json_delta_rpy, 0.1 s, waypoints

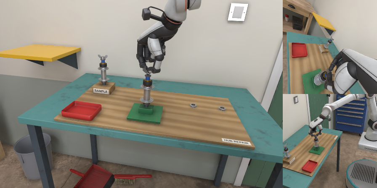R 581 393 193, 1 0 -100, 75 66 1, 1, tips 25 50 154, 26 83 156, 9 62 96, -13 57 85, -30 57 77. Base. Camera -74 291 401, 90 17 -41, 20 -98 4

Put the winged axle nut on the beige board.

{"arm": {"position": {"x": -0.7, "y": -0.1, "z": 1.8}, "rotation": {"roll": 0.3, "pitch": 0.4, "yaw": -0.3}, "thumb": {"thumb_x": 0.0, "thumb_y": 4.1, "thumb_z": -2.0}, "index": {"index_x": 0.7, "index_y": -4.8, "index_z": -2.2}, "middle": {"middle_x": 0.0, "middle_y": 0.1, "middle_z": -2.9}, "ring": {"ring_x": -1.1, "ring_y": 0.8, "ring_z": -2.8}, "little": {"little_x": 0.1, "little_y": 0.7, "little_z": -2.0}}, "base": {"forward": -0.2, "left": 0.3, "turn_left": 0.0}}
